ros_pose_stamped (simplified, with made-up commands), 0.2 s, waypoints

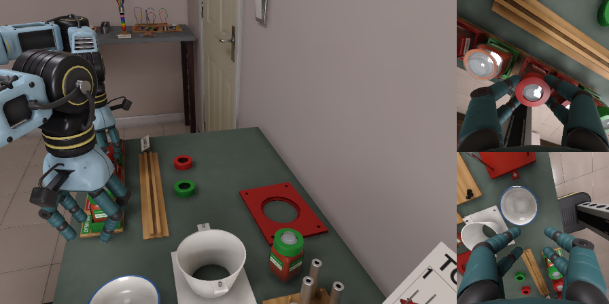R 373 -270 189, 0 1 -100, -95 30 0, 35, tips 19 -26 131, 19 25 131, -19 25 131, -19 -25 131. L 353 108 97, 0 0 -100, 46 -89 0, 34, tips 20 24 130, 19 -25 130, -19 -25 130, -19 25 131. Base. Camera 472 -683 538, 22 83 -51, 97 -24 2
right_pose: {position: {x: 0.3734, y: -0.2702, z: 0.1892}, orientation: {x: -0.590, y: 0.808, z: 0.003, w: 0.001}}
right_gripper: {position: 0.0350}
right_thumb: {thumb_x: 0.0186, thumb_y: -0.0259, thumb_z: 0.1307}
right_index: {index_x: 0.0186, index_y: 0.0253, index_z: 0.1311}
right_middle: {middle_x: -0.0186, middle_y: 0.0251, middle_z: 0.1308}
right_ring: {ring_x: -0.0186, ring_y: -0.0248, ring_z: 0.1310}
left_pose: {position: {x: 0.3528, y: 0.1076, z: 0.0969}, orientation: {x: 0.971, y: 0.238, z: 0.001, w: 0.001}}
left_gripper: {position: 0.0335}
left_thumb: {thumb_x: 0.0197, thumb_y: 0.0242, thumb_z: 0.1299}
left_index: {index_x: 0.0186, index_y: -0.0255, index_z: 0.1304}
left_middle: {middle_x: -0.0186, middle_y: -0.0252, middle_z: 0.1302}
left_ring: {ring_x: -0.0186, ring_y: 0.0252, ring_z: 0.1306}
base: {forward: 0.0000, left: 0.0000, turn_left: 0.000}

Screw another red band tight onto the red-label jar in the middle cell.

right_pose: {position: {x: 0.3734, y: -0.2702, z: 0.1892}, orientation: {x: -0.589, y: 0.808, z: 0.003, w: 0.001}}
right_gripper: {position: 0.0356}
right_thumb: {thumb_x: 0.0186, thumb_y: -0.0261, thumb_z: 0.1307}
right_index: {index_x: 0.0186, index_y: 0.0258, index_z: 0.1311}
right_middle: {middle_x: -0.0186, middle_y: 0.0247, middle_z: 0.1311}
right_ring: {ring_x: -0.0186, ring_y: -0.0244, ring_z: 0.1311}
left_pose: {position: {x: 0.3525, y: 0.1078, z: 0.0951}, orientation: {x: 0.997, y: -0.080, z: 0.000, w: 0.001}}
left_gripper: {position: 0.0188}
left_thumb: {thumb_x: 0.0190, thumb_y: 0.0037, thumb_z: 0.1230}
left_index: {index_x: 0.0186, index_y: 0.0066, index_z: 0.1174}
left_middle: {middle_x: -0.0186, middle_y: 0.0057, middle_z: 0.1172}
left_ring: {ring_x: -0.0186, ring_y: -0.0067, ring_z: 0.1175}
